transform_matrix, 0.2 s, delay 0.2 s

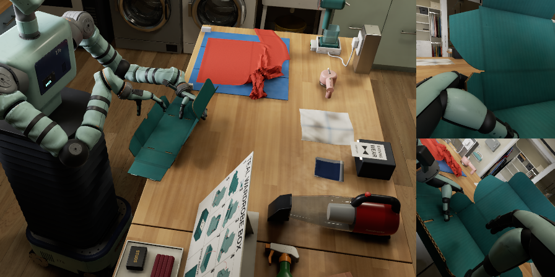R 423 70 998, 26 10 -96, 91 32 28, 81, tips 13 -11 103, 18 89 104, 4 90 105. L 539 181 916, 20 -79 -58, -97 -7 -25, 78, tips 22 1 104, 18 -89 104, 3 -90 105. Base. Camera 1010 -1021 1966, -23 70 -67, 94 33 2
right matrix: -0.336 0.905 0.260 0.423 0.942 0.322 0.096 0.070 0.003 0.277 -0.961 0.998; gripper: 0.081; thumb: 0.013 -0.011 0.103; index: 0.018 0.089 0.104; middle: 0.004 0.090 0.105
left matrix: -0.162 -0.965 0.205 0.539 -0.608 -0.066 -0.792 0.181 0.778 -0.252 -0.576 0.916; gripper: 0.078; thumb: 0.022 0.001 0.104; index: 0.018 -0.089 0.104; middle: 0.003 -0.090 0.105
base: 0.000 0.000 0.000

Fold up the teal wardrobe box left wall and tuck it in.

right matrix: -0.296 0.912 0.285 0.419 0.955 0.282 0.090 0.063 0.001 0.299 -0.954 0.949
left matrix: -0.170 -0.963 0.208 0.539 -0.613 -0.062 -0.787 0.180 0.771 -0.262 -0.580 0.912; gripper: 0.081; thumb: 0.011 0.005 0.103; index: 0.018 -0.089 0.105
